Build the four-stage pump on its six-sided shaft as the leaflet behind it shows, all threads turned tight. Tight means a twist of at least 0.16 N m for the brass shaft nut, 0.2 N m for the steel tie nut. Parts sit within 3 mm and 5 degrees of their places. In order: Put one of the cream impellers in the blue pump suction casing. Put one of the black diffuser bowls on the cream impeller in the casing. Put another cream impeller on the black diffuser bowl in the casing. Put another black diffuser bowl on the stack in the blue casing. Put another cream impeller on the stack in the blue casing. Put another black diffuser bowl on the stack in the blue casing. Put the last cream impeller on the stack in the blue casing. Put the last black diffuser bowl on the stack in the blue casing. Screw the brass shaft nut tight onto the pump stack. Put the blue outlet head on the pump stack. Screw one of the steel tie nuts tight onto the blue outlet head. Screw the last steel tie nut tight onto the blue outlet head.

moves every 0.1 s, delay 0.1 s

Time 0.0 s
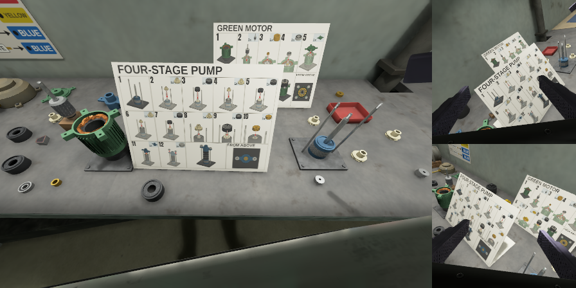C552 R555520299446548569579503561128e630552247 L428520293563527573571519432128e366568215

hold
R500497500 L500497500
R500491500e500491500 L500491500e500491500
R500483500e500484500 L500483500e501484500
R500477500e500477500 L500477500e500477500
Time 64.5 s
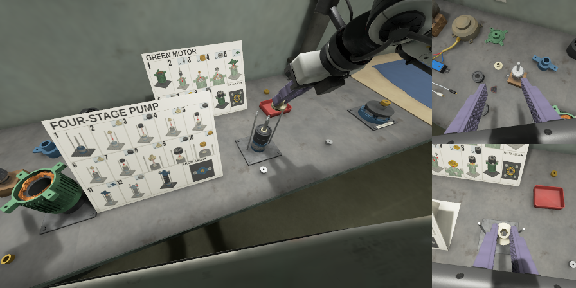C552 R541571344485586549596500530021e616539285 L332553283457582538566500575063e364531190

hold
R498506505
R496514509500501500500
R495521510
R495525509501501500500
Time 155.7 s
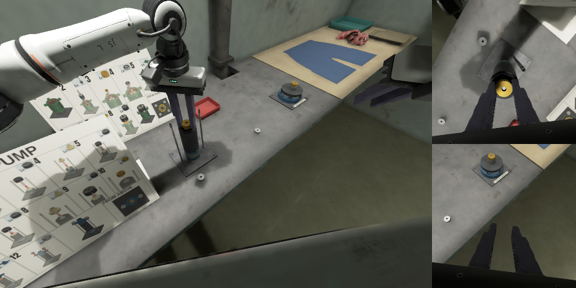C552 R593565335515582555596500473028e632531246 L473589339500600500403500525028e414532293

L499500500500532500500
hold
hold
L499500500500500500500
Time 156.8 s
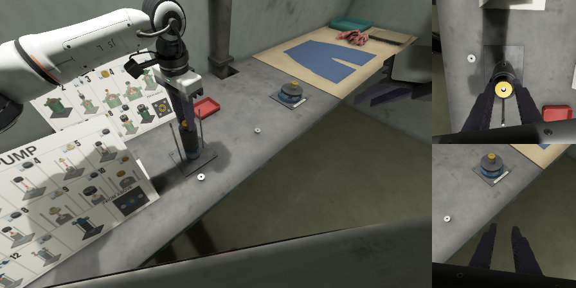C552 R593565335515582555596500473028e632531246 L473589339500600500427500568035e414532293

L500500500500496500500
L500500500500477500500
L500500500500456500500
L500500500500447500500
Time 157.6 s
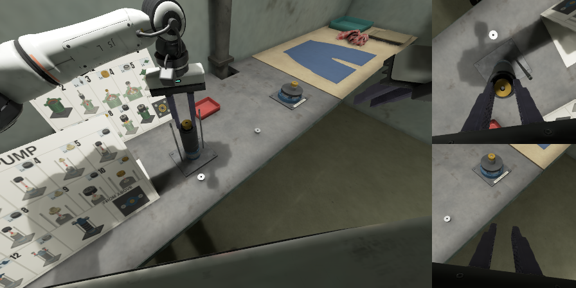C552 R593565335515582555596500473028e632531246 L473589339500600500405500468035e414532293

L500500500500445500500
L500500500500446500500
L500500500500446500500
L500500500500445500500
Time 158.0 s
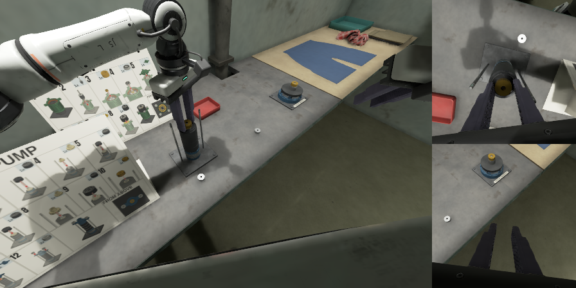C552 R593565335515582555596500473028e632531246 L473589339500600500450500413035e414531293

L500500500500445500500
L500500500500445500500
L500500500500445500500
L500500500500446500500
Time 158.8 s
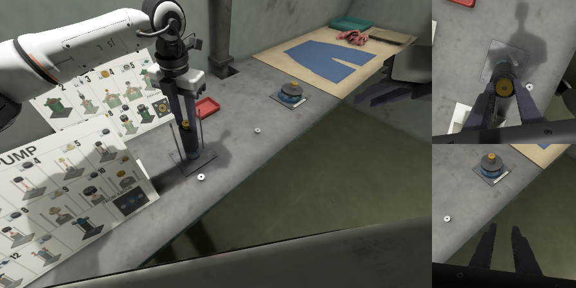C552 R593565335515582555596500473028e632531246 L473589339500600500595500468035e414531293

L500500500500446500500
L500500500500445500500
L500500500500445500500
L500500500500445500500
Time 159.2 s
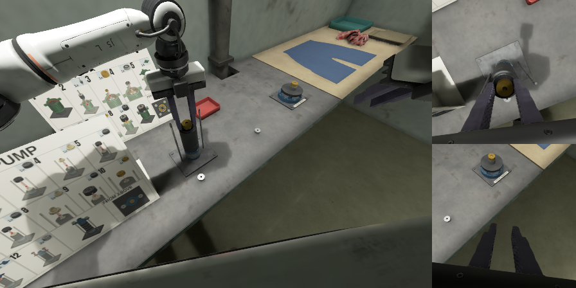C552 R593565335515582555596500473028e632531246 L473589339500600500588499548035e413531293

L500500500500445500500
L500500500500446500500
L499500500500446500500
L499500500500445500500
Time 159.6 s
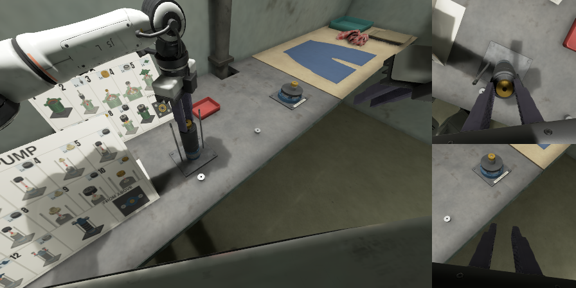C552 R593565335515582555596500473028e632531246 L473589339500600501524499597035e413531293

L500500500499449500500
L500500500499468500500
hold
L500500500
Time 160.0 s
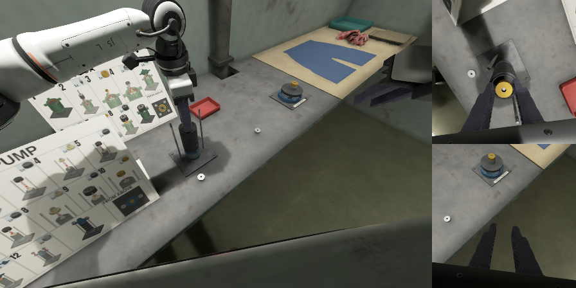C552 R593565335515582555596500473028e632531246 L473589339500600500465500594035e414531293

L500500500500500500464
hold
hold
hold
L500500501500504500500
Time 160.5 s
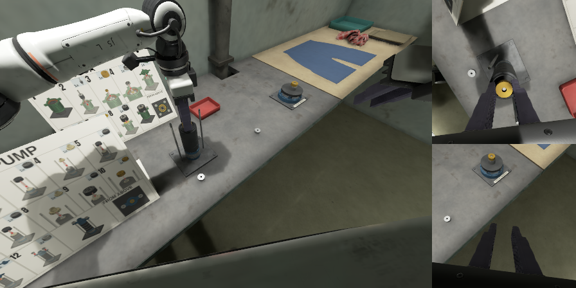C552 R593565335515582555596500473028e632531246 L473589339500600500465500593029e414531293

L500500501500523500500
L500500500500544500500
L500500500500553500500
L500500500500555500500
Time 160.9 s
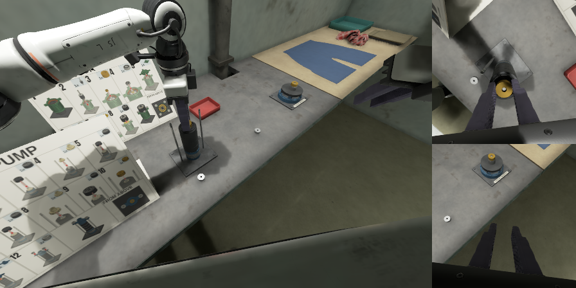C552 R593565335515582555596500473028e632531246 L473589339500600500498500600029e414531293

L500500500500555500500
L500500499500555500500
L500500499500555499500
L500500498500555499500
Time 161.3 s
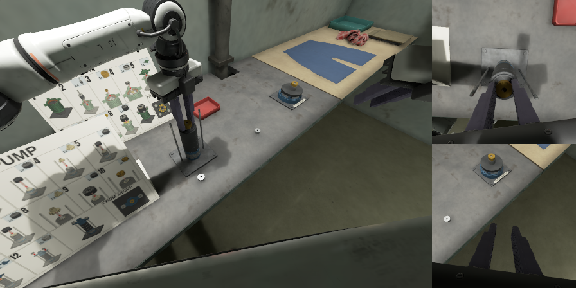C552 R593565335515582555596500473028e632531246 L473590339500600500573500569029e414531293

L500500498500555500500
L499500498500555500500
L499500498500555500500
L498500498499555500500
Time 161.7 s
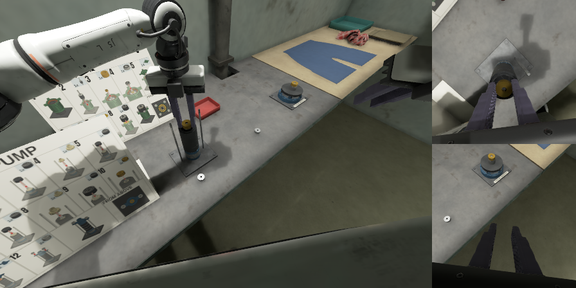C552 R593565335515582555596500473028e632531246 L473590339501600501600499492029e413531293

L498500498499555500500
L498500499500554500500
L498500499500554500500
L498500499500555501500
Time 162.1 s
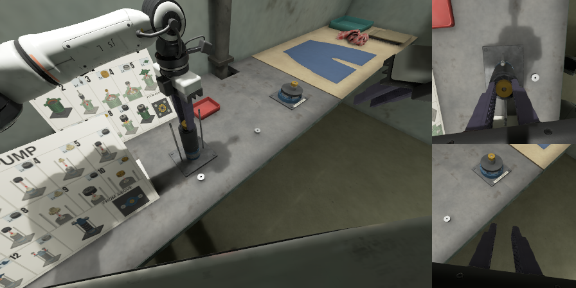C552 R593565335515582555596500473028e632531246 L474590339501600500561500421028e413532293

L497500499500555501500
L497500499500555501500
L497500499500554501500
L497500500500554501500
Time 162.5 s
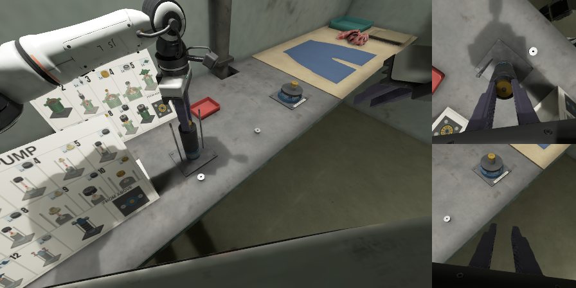C552 R593565335515582555596500473028e632531246 L474590339501600500493500400028e414532293

L497500500500555501500
L497500500500555501500
L497500500500555500500
L498500501500554500500
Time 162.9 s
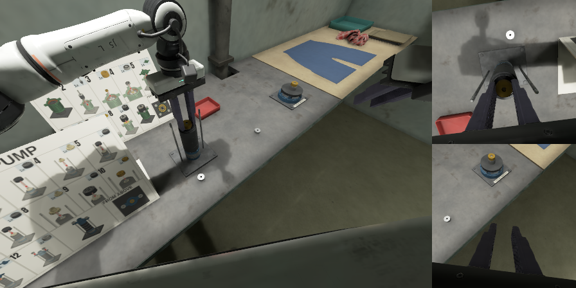C552 R593565335515582555596500473028e632531246 L474590339500600499416500446028e414532293

L498500501501554500500
L498500501501555500500
L498500501500555500500
L498500501500551500500
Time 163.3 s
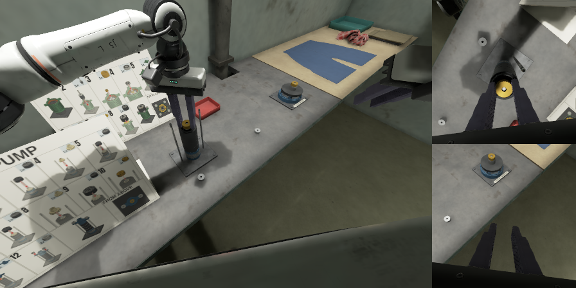C552 R593565335515582555596500473028e632531246 L473590339500600500401500516028e414532293

L499500501501531500500
L499500501501511500500
hold
hold
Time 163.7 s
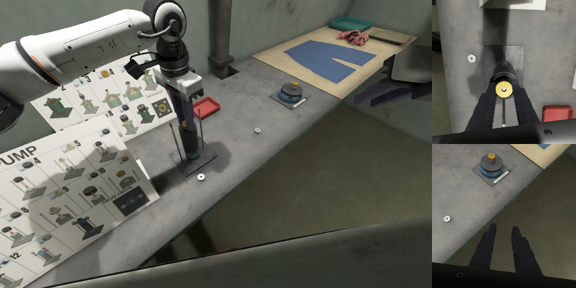C552 R593565335515582555596500473028e632531246 L473590339500600500427500569028e414532293

L499500501500499500510
L499500501500499500507
hold
hold
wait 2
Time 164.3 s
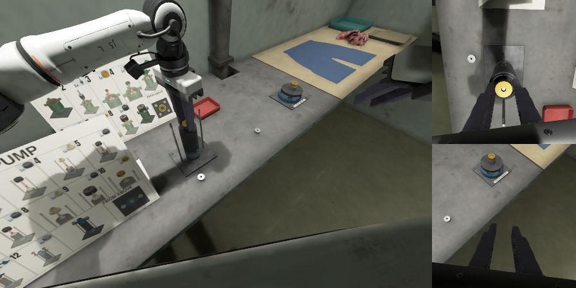C552 R593565335515582555596500473028e632531246 L473590339500600500427500569035e414532293

L500500499500496500500
L500500499500477500500
L500500500500456500500
L500500500500447500500
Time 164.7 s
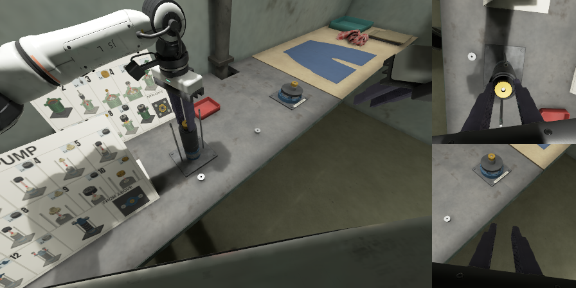C552 R593565335515582555596500473028e632531246 L473590339500600500418500557035e414532293

L501500500500446500500
L501500500500445500500
L500500500500445500500
L500500500500445500500
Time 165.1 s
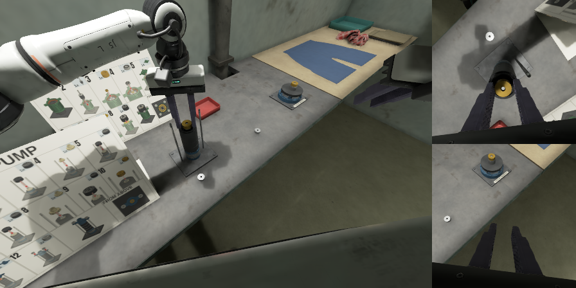C552 R593565335515582555596500473028e632531246 L473590339500600500402500479035e414532293

L500500500500445500500
L500500500500445500500
L500500500500445500500
L500500500500446500500
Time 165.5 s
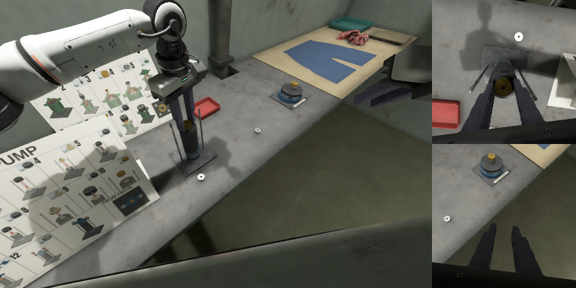C552 R593565335515582555596500473028e632531246 L473590339500600500450500413035e414532293

L500500500500446500500
L500500500500445500500
L500500500500445500500
L500500500500445500500
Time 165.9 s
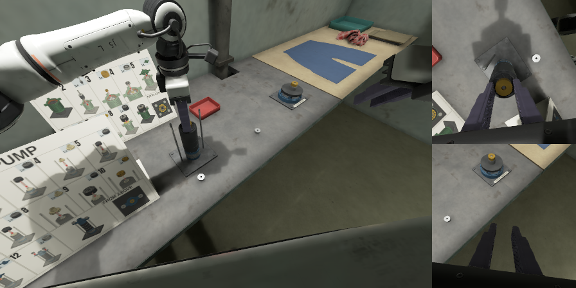C552 R593565335515582555596500473028e632531246 L473590339500600499530500405035e414532293

L500500500500445500500
L500500500501445500500
L500500500501445500500
L500499500500445500500
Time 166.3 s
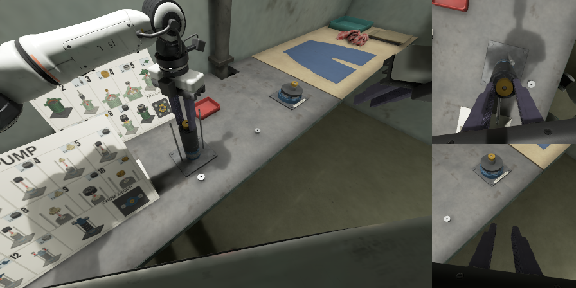C552 R593565335515582555596500473028e632531246 L473590339500600500591500458035e414532293

L500500500500445500500
L500500500500446500500
L500500500500446500500
L500500500500445500500
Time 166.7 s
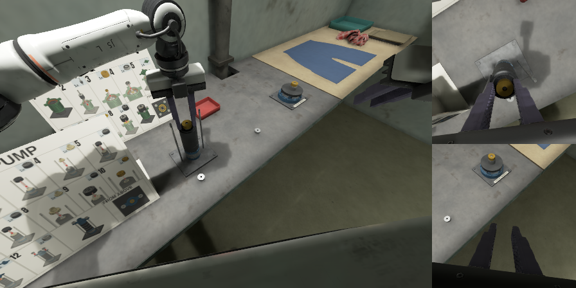C552 R593565335515582555596500473028e632531246 L473590339500600500596500530035e413531293

L500500500500445500500
L500500500500445500500
L500500500500445500500
L500500500500445500500
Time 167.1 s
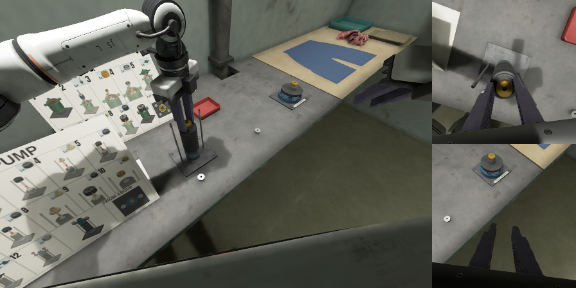C552 R593565335515582555596500473028e632531246 L473590339500600501533499594035e413531293

L500500500499449500500
L500500500499469500500
L500500500500489500500
hold
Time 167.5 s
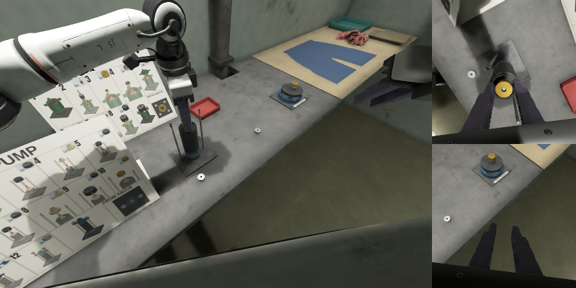C552 R593565335515582555596500473028e632531246 L473590339500600500466500594035e414531293

L499500500500500500464
hold
L500500500
hold
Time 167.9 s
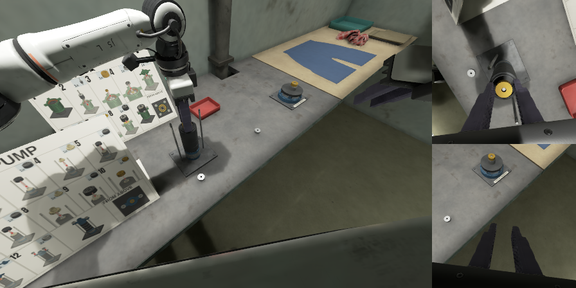C552 R593565335515582555596500473028e632531246 L473590339500600500464500593035e414531293

hold
hold
L500500501500504500500
L500500501500522500500
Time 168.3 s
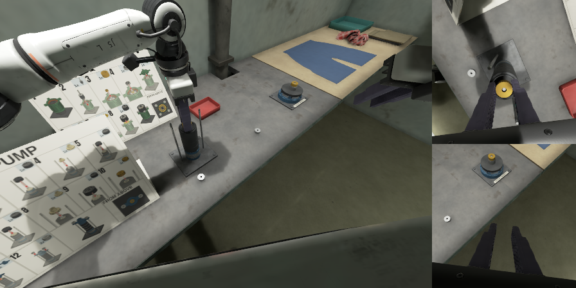C552 R593565335515582555596500473028e632531246 L473590339500600500465500594029e414531293

L500500501500541500500
L500500500501549500500
L500500500501550500500
L500500500500551500500
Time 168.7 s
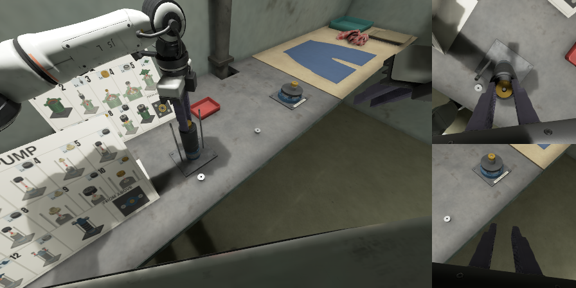C552 R593565335515582555596500473028e632531246 L473590339500600500514500599029e414531293

L500500499500551500500
L500500499500551500500
L500500498500551500500
L500500498500551500500
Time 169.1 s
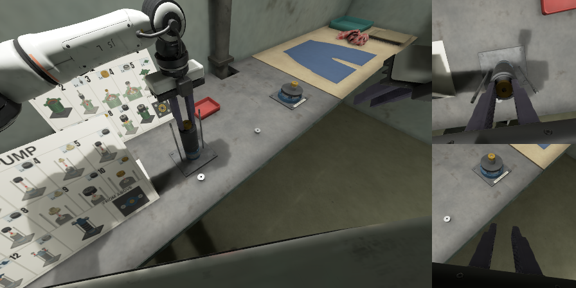C552 R593565335515582555596500473028e632531246 L473590339500600501585500553029e414531293

L500500498499551500500
L499500498499551500500
L499500498499551500500
L498500498499550500500
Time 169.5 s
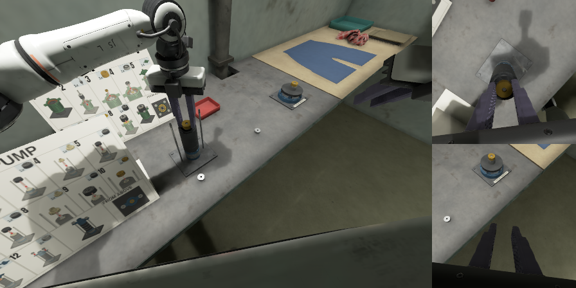C552 R593565335515582555596500473028e632531246 L473590339501600500598500479029e414531293

L498500498500550500500
L498500499500551500500
L499500500500549500500
L499500500500530500500
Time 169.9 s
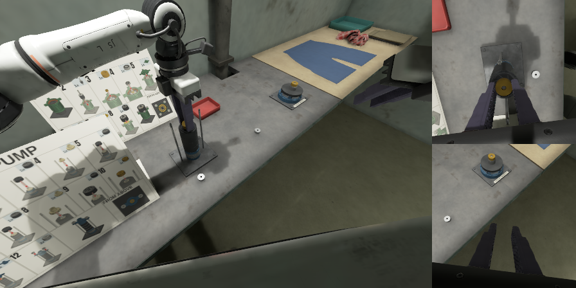C552 R593565335515582555596500473028e632531246 L473590339501600499556499417029e414532293

L499500500500511500500
hold
hold
L500500500500520500500
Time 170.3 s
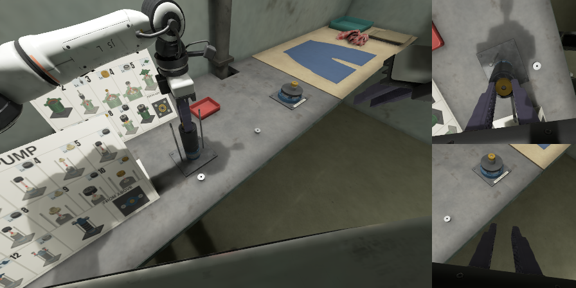C552 R593565335515582555596500473028e632531246 L473590339501600500541499409029e413532293

L500500500500536500500
L500500500500527500500
hold
hold
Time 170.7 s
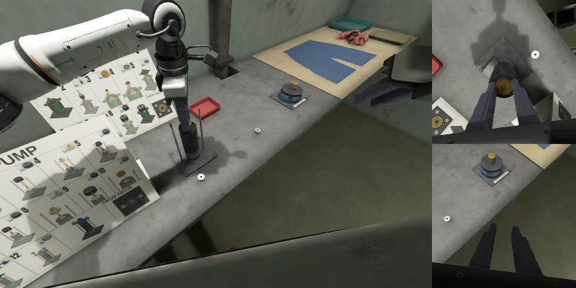C552 R593565335515582555596500473028e632531246 L473590339500600500508500400029e414532293

hold
hold
hold
L501500499
L502500499
hold
hold
L502500499500501500510
L502500499500501500507
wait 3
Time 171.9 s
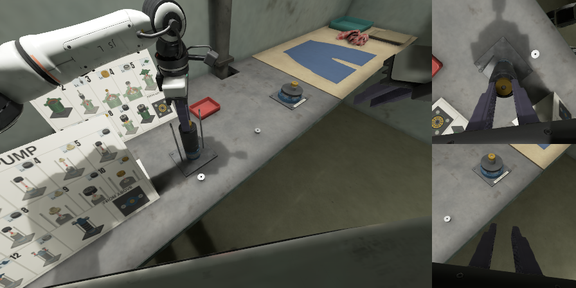C552 R593565335515582555596500473028e632531246 L473590339500600500508500400028e414532293

L500500500
hold
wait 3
L499500501
hold
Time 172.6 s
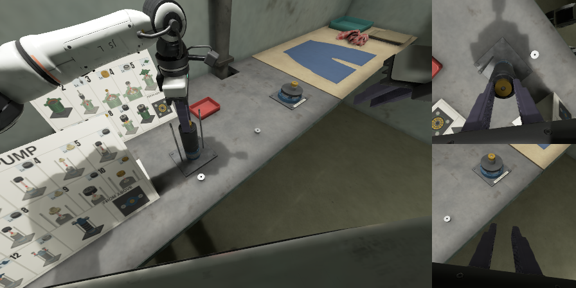C552 R593565335515582555596500473028e632531246 L473590339500600500507500400035e414532293

hold
hold
L500491500
L499480500500500500525
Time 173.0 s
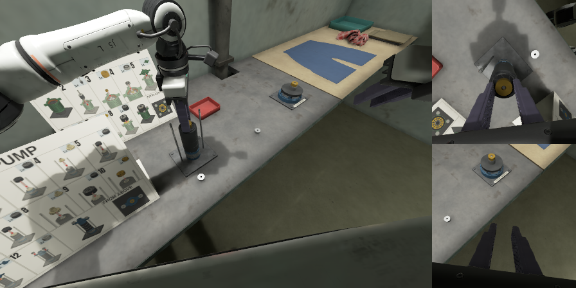C552 R593565335515582555596500473028e632531246 L473589339500600500507500400035e414532293

L494469501500499500500
L486465502500496499500
L474473503501490498500
L462485504502484498500
